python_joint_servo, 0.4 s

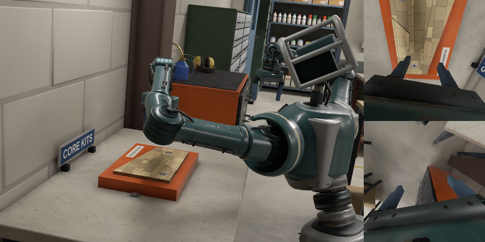R joints 148 60 -128 93 -63 104 -125, 416 -376 183, 0 0 -100, 47 88 0, 110. L joints 109 61 -82 106 105 -110 -21, 411 297 129, 2 1 -100, 94 35 2, 68. Torso joints 257. Base. Camera -512 1267 509, 63 -74 -24, -74 -66 10
right.servo_j([2.591, 1.041, -2.235, 1.614, -1.103, 1.812, -2.187])
right.gripper.move(0.110)
left.servo_j([1.895, 1.071, -1.435, 1.854, 1.828, -1.917, -0.374])
left.gripper.move(0.068)
torso.move(0.257)
base.move(0.000, 0.000, 0.000)

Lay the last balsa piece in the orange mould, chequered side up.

right.servo_j([2.591, 1.043, -2.236, 1.616, -1.104, 1.811, -2.187])
left.servo_j([2.238, 1.288, -1.655, 1.975, 1.966, -2.003, -0.448])
left.gripper.move(0.080)
